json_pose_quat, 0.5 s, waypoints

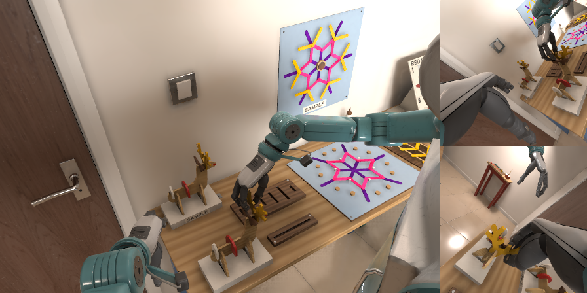R 455 -81 202, 2 9 -100, 40 91 9, 15, tips 14 32 124, 21 62 126, 4 62 126. L 496 197 287, 17 -19 -97, -62 74 -26, 96, tips 15 12 123, 21 -106 124, 4 -106 125. Base. Camera 131 407 833, 52 -61 -60, -80 -60 -7
{"right": {"position": [0.455, -0.081, 0.202], "rotation": [0.003, 0.206, 0.978, 0.045], "gripper": 0.015, "thumb": [0.014, 0.032, 0.124], "index": [0.021, 0.062, 0.126], "middle": [0.004, 0.062, 0.126]}, "left": {"position": [0.496, 0.197, 0.287], "rotation": [0.046, -0.342, 0.931, -0.122], "gripper": 0.096, "thumb": [0.015, 0.012, 0.123], "index": [0.021, -0.106, 0.124], "middle": [0.004, -0.106, 0.125]}, "base": [0.000, 0.000, 0.000]}

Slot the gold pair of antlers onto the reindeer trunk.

{"right": {"position": [0.454, -0.081, 0.242], "gripper": 0.016, "thumb": [0.015, 0.031, 0.124], "index": [0.021, 0.063, 0.126], "middle": [0.004, 0.063, 0.126]}}
